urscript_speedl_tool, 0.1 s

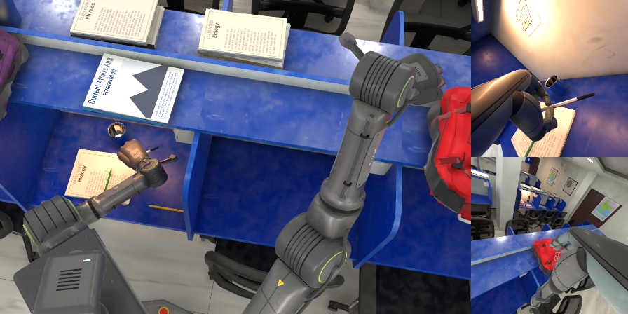R 333 800 527, 2 98 20, 87 -11 49, 114, tips 18 -13 147, 25 124 148, 5 125 149, -15 125 145, -33 123 122. L -305 1700 806, -21 96 20, 58 29 -76, 0, tips 21 -43 128, 22 -64 130, 8 -54 76, -12 -51 67, -26 -50 61. Camera 2563, 4 90 43, 100 -4 0

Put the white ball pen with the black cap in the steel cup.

speedl(in_tool([0.000, 0.000, 0.000, 0.00, 0.00, 0.00]), a=5) # right
rq_move(0) # right
set_thumb([0.000, 0.000, 0.000]) # right
set_index([0.000, 0.000, 0.000]) # right
set_middle([0.000, 0.000, 0.000]) # right
set_ring([0.000, 0.000, 0.000]) # right
set_little([0.000, 0.000, 0.000]) # right
speedl(in_tool([-0.034, -0.106, -0.050, 0.18, -0.32, 0.48]), a=5) # left
rq_move(255) # left
set_thumb([-0.010, -0.010, 0.000]) # left
set_index([0.000, 0.000, 0.000]) # left
set_middle([0.000, 0.000, 0.000]) # left
set_ring([0.000, 0.000, 0.000]) # left
set_little([0.000, 0.000, 0.000]) # left
